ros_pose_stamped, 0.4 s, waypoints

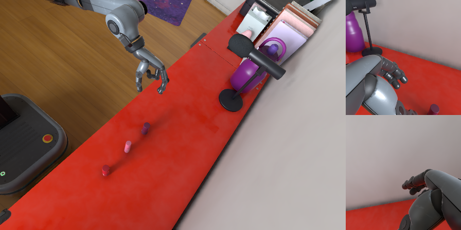R 577 -99 937, 24 72 -65, 95 -32 -1, 96, tips 17 -13 122, 29 106 124, 6 107 125, -18 107 121. L 492 396 826, 41 -45 -79, -72 -69 2, 52, tips 17 -12 124, 27 -81 125, 6 -81 125, -13 -40 67. Camera 673 22 1411, -9 51 -86, 77 58 26
right_pose: {position: {x: 0.5768, y: -0.0988, z: 0.9374}, orientation: {x: -0.739, y: -0.527, z: -0.338, w: 0.248}}
right_gripper: {position: 0.0960}
right_thumb: {thumb_x: 0.0168, thumb_y: -0.0127, thumb_z: 0.1219}
right_index: {index_x: 0.0291, index_y: 0.1059, index_z: 0.1235}
right_middle: {middle_x: 0.0056, middle_y: 0.1070, middle_z: 0.1246}
right_ring: {ring_x: -0.0180, ring_y: 0.1068, ring_z: 0.1211}
left_pose: {position: {x: 0.4924, y: 0.3958, z: 0.8261}, orientation: {x: 0.873, y: -0.369, z: 0.291, w: 0.134}}
left_gripper: {position: 0.0524}
left_thumb: {thumb_x: 0.0169, thumb_y: -0.0123, thumb_z: 0.1237}
left_index: {index_x: 0.0267, index_y: -0.0812, index_z: 0.1247}
left_middle: {middle_x: 0.0056, middle_y: -0.0812, middle_z: 0.1249}
left_ring: {ring_x: -0.0131, ring_y: -0.0403, ring_z: 0.0669}

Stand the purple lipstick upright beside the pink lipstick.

finished: true
